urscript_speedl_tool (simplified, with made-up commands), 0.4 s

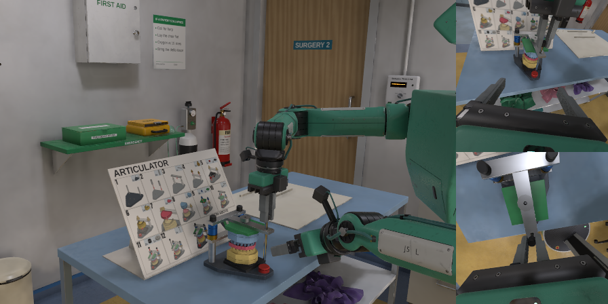R 109 374 988, 0 100 0, 66 0 75, 15. L 165 390 848, -42 50 76, 88 1 48, 107. Base. Camera 540, 1 21 98, 100 -3 0

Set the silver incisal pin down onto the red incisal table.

right: speedl(in_tool([0.001, -0.001, 0.020, 0.00, 0.00, 0.00]), a=5)
right: rq_move(255)
left: speedl(in_tool([0.000, 0.000, 0.000, 0.00, 0.00, 0.00]), a=5)
left: rq_move(8)
set_base([0.000, 0.000, 0.000])
